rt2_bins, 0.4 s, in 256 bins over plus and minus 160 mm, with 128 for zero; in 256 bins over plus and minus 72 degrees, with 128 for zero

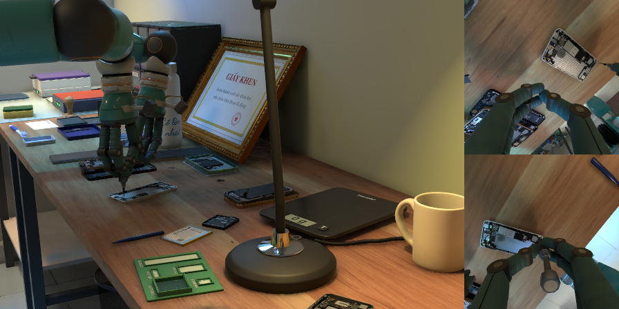R 504 -108 69, -2 -10 -99, -79 -60 7, 4, tips 0 -11 145, 12 8 146, -12 12 145. L 581 20 56, -28 -12 -95, -70 -65 29, 0, tips 0 4 145, 12 -4 146, -12 -5 146. Base. Camera 172 -1256 391, 43 87 -25, 90 -45 -2

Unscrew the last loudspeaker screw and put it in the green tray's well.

0 128 126 128 128 128 58 255 128 131 126 128 127 127 128 126 127 128 128 128 128 128 128 255 128 128 128 128 128 128 128 128 128 128 128 128
